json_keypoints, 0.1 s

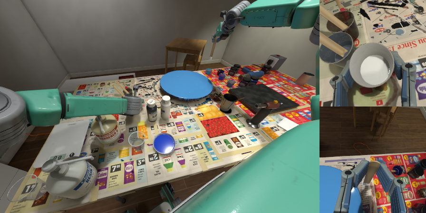R 656 -761 301, 64 -41 -64, -53 -85 1, 17. L 631 -156 34, 75 -26 -60, -33 -94 0, 58. Base. Head -29 44. Camera 116 -45 484, 63 -34 -70, -48 -88 0
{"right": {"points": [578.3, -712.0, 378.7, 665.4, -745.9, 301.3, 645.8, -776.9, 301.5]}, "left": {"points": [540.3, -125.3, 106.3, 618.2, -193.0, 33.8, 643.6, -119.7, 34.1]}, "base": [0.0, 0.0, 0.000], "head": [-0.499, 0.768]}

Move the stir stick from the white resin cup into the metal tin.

{"right": {"points": [578.0, -711.9, 378.9, 660.9, -752.7, 301.6, 649.9, -770.0, 301.7]}, "left": {"points": [538.0, -124.5, 131.5, 616.4, -190.8, 59.0, 640.8, -120.3, 59.4]}, "base": [0.0, 0.1, 0.000]}
